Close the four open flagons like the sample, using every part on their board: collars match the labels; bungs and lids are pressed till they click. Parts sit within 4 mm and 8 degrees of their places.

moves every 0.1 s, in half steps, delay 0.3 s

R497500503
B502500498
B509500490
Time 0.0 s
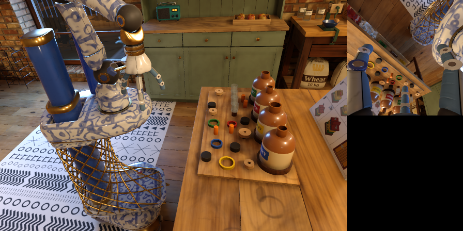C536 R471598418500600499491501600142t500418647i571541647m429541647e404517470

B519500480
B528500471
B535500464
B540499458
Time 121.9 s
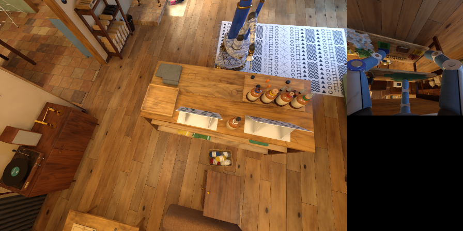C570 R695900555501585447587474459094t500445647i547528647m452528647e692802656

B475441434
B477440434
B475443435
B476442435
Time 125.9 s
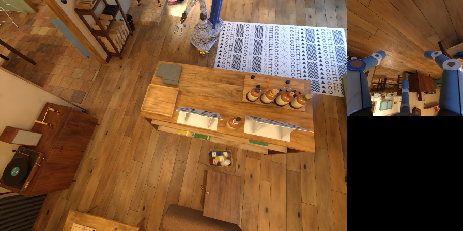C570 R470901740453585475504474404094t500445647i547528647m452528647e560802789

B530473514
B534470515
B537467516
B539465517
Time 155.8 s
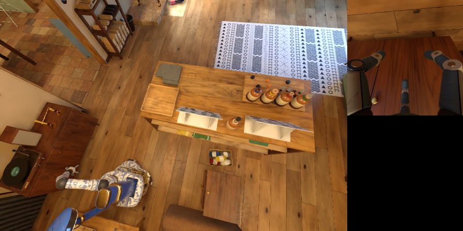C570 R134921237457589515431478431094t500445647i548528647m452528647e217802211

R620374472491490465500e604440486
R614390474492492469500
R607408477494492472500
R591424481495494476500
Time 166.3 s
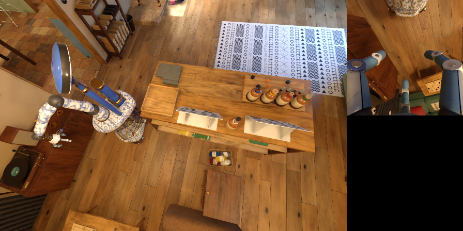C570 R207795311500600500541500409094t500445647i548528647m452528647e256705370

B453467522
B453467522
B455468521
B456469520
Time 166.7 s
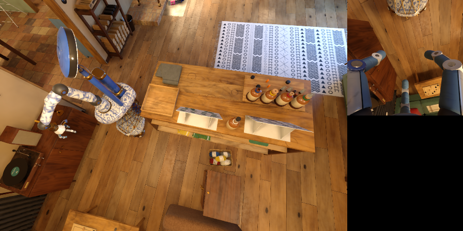C570 R213795332500600500547500412094t500445647i548528647m452528647e258705394

B459471519
B461473519
B463474518
B465476516
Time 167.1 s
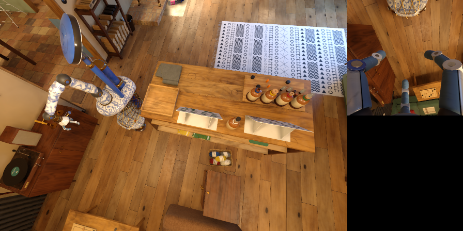C570 R217795353500600500553500415094t500445647i548528647m452528647e258705416

B468478515
B471480514
B474482512
B477484511
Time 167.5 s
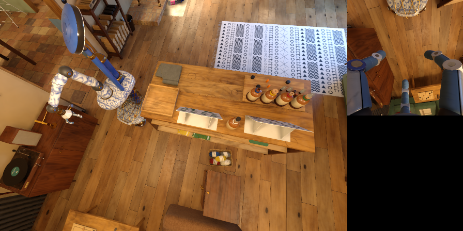C570 R219795366500600500556500417094t500445647i548528647m452528647e257705433

B480486510
B483489508
B487491506
B490493504
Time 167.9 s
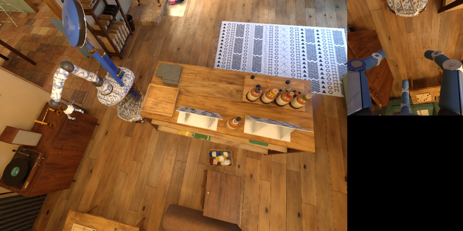C570 R221795376500600500559500419094t500445647i548528647m452528647e256705444

B494496503
B497498501
B497500500
B494500500
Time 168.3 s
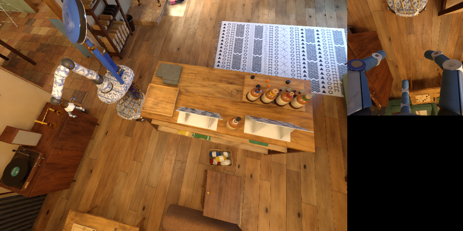C570 R221795381500600500560500420094t500445647i548528647m452528647e256705449

B490500501
B486499501
B481499500
B476499501
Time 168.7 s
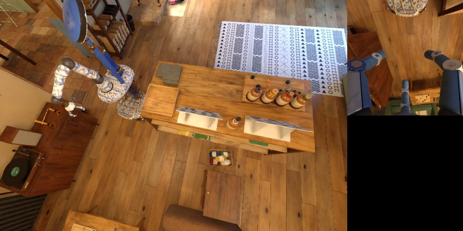C570 R222795383500600500560500420094t500445647i548528647m452528647e257705452

B472499501
B467499501
B463499501
B459499502
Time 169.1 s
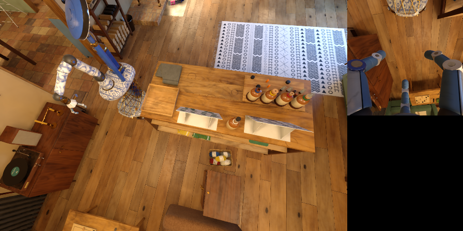C570 R226795393500600500561500420094t500445647i548528647m452528647e260705461

B456499502
B452498502
B448498502
B444498502
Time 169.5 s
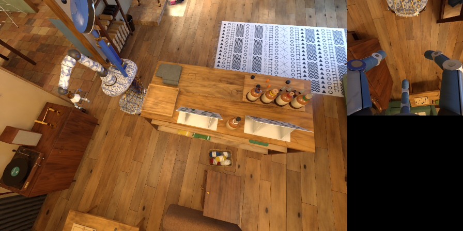C570 R232795407500600500561500421094t500445647i548528647m452528647e266705477

B441498502
B439498502
B436498502
B433497502
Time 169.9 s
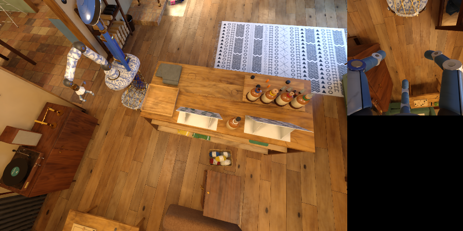C570 R241795429500600500561500421094t500445647i548528647m452528647e275705498

B430497502
B428498503
B427498503
B426497503
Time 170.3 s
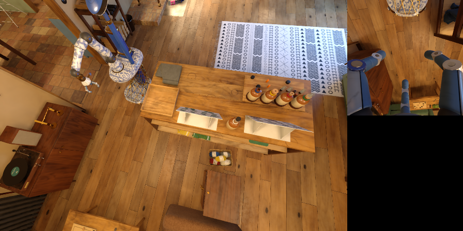C570 R251795455500600500562500421094t500445647i548528647m452528647e284705524

B425497502
B424497502
B423497503
B422497503
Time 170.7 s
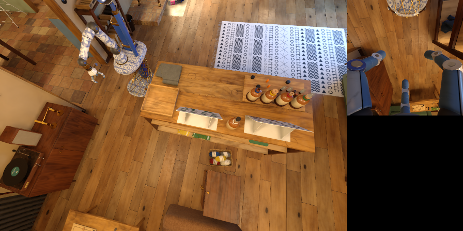C570 R263795484500600500562500422094t500445647i548528647m452528647e295705554

B422497503
B422497503
B423497503
B423498503
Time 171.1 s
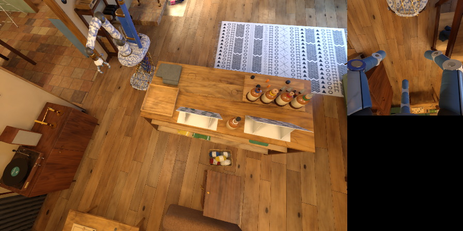C570 R274795515500600500563500422094t500445647i548528647m452528647e306705585

B424498503
B426497502
B427497502
B429497502
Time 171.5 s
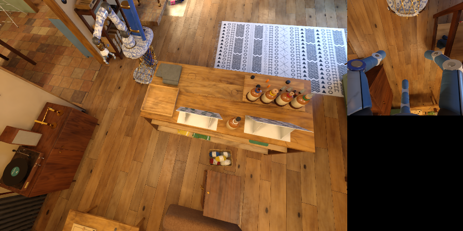C570 R287795549500600500564500423094t500445647i548528647m452528647e317705616

B431498503
B433498503
B435498502
B439497502
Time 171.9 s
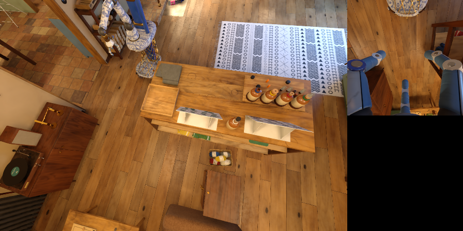C570 R297795577500600500564500424094t500445647i548528647m452528647e327705644

B442498502
B445498502
B447498502
B451498502
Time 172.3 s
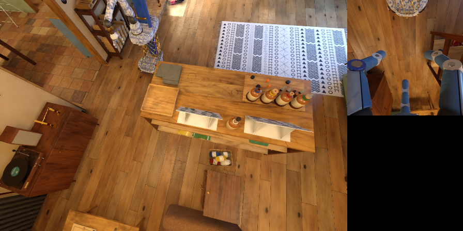C570 R304795598500600500565500424094t500445647i548528647m452528647e335705669

B455499501
B459499501
B463498502
B467498502
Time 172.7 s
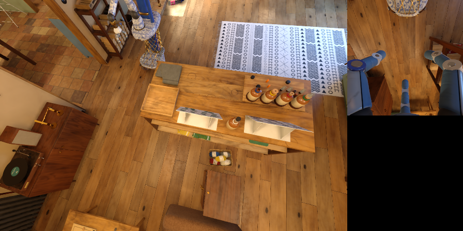C570 R312795618500600500565500424094t500445647i548528647m452528647e342705689

B472499501
B476500500
B481500500
B485499501
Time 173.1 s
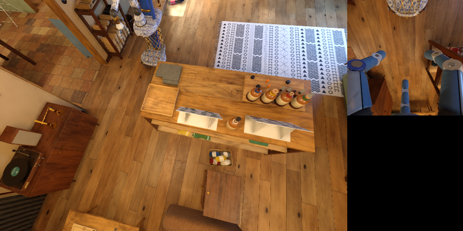C570 R317795633500600500566500424094t500445647i548528647m452528647e346705703

B489499501
hold
hold
hold
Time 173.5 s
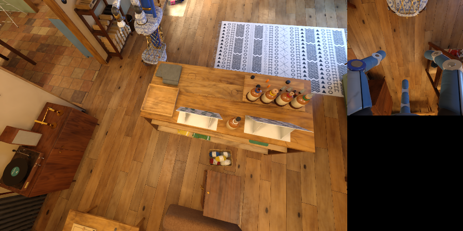C570 R318795638500600500566500425094t500445647i548528647m452528647e348705709

hold
hold
hold
hold
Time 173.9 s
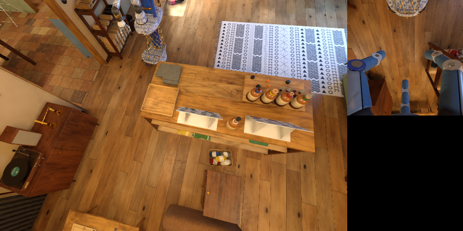C570 R318795638500600500566500425094t500445647i548528647m452528647e348705709

B500502500
B500505500
B500508500
B501511501
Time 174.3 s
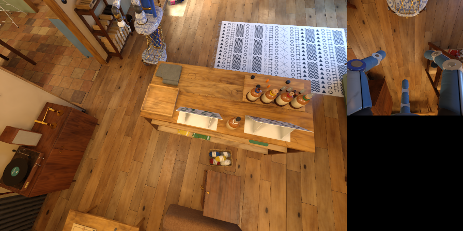C570 R318795638500600500566500425094t500445647i548528647m452528647e348705709

B501515501
B501519501
B501523501
B502526501
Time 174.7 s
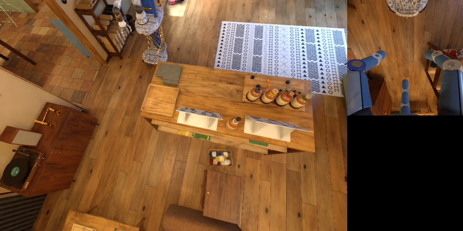C570 R323795636500600500566500425094t500445647i548528647m452528647e353705708

B502529501
B502532502
B501536502
B502539502
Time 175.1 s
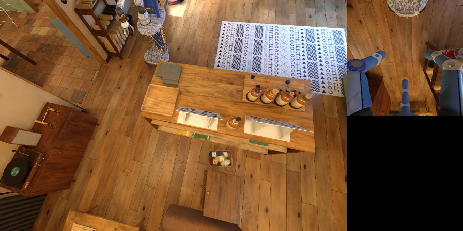C570 R333795632500600500566500425094t500445647i548528647m452528647e363705703

B502541502
B503543502
B502546502
B502549502
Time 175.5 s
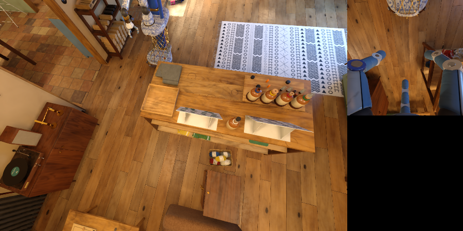C570 R349795626500600500566500425094t500445647i548528647m452528647e378705697

B503551502
B503552503
B503554503
B503556503
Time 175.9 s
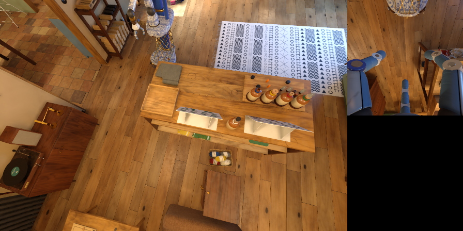C570 R368795619500600500567500426094t500445647i548528647m452528647e397705690

B503557502
B503558502
B503559503
B503560503
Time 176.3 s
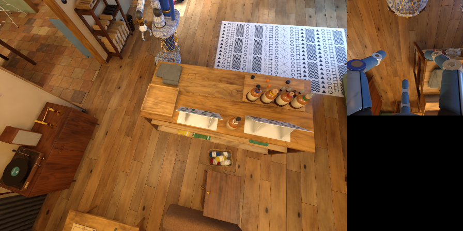C570 R394795609500600500568500426094t500445647i548528647m452528647e419705681

B503560503
B503560503
B503560503
B503560503
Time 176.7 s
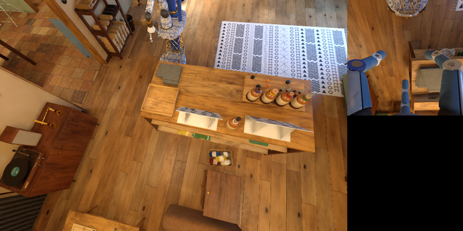C570 R419795599500600500568500427094t500445647i548528647m452528647e443705673

B503560503
B503559503
B504557503
B504556502
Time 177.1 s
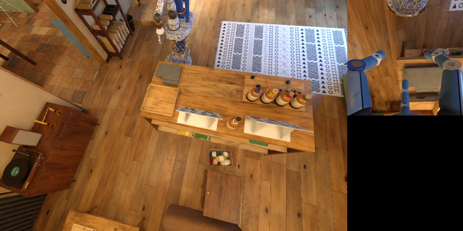C570 R441795592500600500569500427094t500445647i548528647m452528647e467705664

B503555502
B502554503
B502552503
B503550502
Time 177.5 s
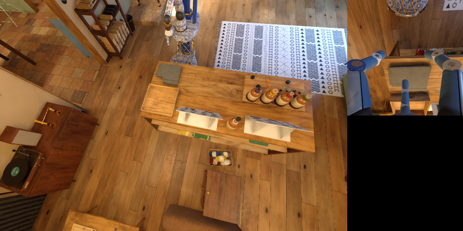C570 R464795583500600500569500428094t500445647i548528647m452528647e490705655

B503547502
B503545502
B502543502
B502541502
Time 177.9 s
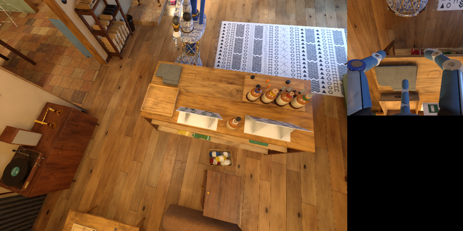C570 R485795576500600500570500428094t500445647i548528647m452528647e510705648

B502537502
B502534502
B502531501
B501528501
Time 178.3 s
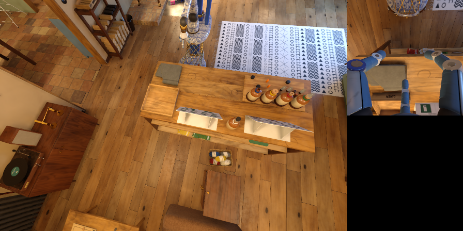C570 R502795570500600500570501429094t500445647i548528647m452528647e527705643

B501525501
B501521501
B501518501
B501514501
